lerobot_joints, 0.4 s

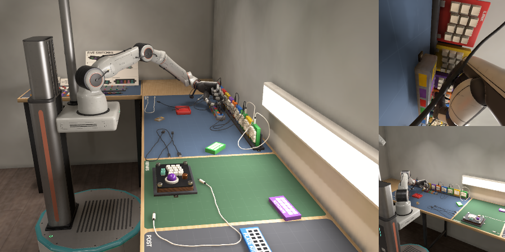R joints -37 68 58 125 -88 -100, 776 216 53, 10 -89 -44, 99 7 10, 0, tips 24 51 156, 27 75 155, 10 64 89, -14 61 79, -31 59 72. Torso joints 498. Base. Camera 352 -1754 659, 12 93 -35, 99 -12 1
{"j1.pos": -37.4, "j2.pos": 67.7, "j3.pos": 58.0, "j4.pos": 125.3, "j5.pos": -87.7, "j6.pos": -99.8, "grip.pos": 0, "thumb_x.pos": 24.3, "thumb_y.pos": 51.2, "thumb_z.pos": 156.1, "index_x.pos": 26.7, "index_y.pos": 74.5, "index_z.pos": 155.4, "middle_x.pos": 9.6, "middle_y.pos": 64.1, "middle_z.pos": 89.0, "ring_x.pos": -14.3, "ring_y.pos": 61.3, "ring_z.pos": 79.4, "little_x.pos": -31.2, "little_y.pos": 59.1, "little_z.pos": 71.9, "t1.pos": 498.4, "forward.pos": 0.0, "left.pos": 0.0, "turn_left.pos": 0.0}

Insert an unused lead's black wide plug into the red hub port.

{"j1.pos": -37.4, "j2.pos": 67.0, "j3.pos": 59.9, "j4.pos": 123.7, "j5.pos": -86.1, "j6.pos": -99.6, "grip.pos": 0, "thumb_x.pos": 30.5, "thumb_y.pos": 82.5, "thumb_z.pos": 138.3, "index_x.pos": 34.0, "index_y.pos": 46.8, "index_z.pos": 133.5, "middle_x.pos": 9.6, "middle_y.pos": 64.1, "middle_z.pos": 89.9, "ring_x.pos": -14.6, "ring_y.pos": 61.6, "ring_z.pos": 79.2, "little_x.pos": -30.5, "little_y.pos": 59.1, "little_z.pos": 71.8, "t1.pos": 498.3, "forward.pos": 0.0, "left.pos": -0.1, "turn_left.pos": 0.0}
